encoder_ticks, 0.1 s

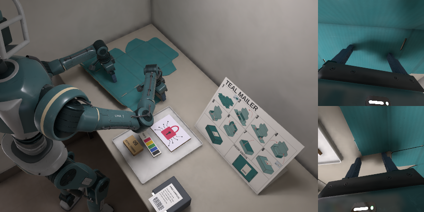R joints 44 26 -52 67 39 -79 45, 559 -238 16, 16 -8 -98, 27 96 -3, 60. L joints 36 -1 -31 63 17 -90 4, 534 72 16, 9 -4 -100, 41 91 0, 100. Torso joints 479. Base. Camera -225 -775 1234, 48 33 -81, 55 -83 -2
2551,2344,1459,2810,2497,1144,2565,60,2462,2040,1697,2762,2241,1028,2089,100,479,0,0,2048

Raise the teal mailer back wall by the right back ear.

2534,2367,1447,2860,2505,1127,2618,60,2458,2039,1697,2748,2240,1045,2088,100,478,0,0,2048
